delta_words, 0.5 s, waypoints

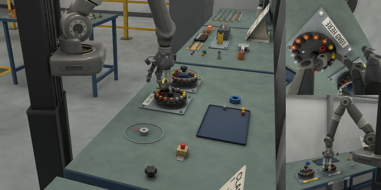R 96 588 1447, -2 100 5, -44 -5 89, 9, tips 0 -18 175, 30 95 176, 0 14 177, -30 94 177. Base. Camera 666, 0 41 91, 100 0 0

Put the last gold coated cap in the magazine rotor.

R down 10 close 9t500511496i500501500m500484493r500501500 B500500500
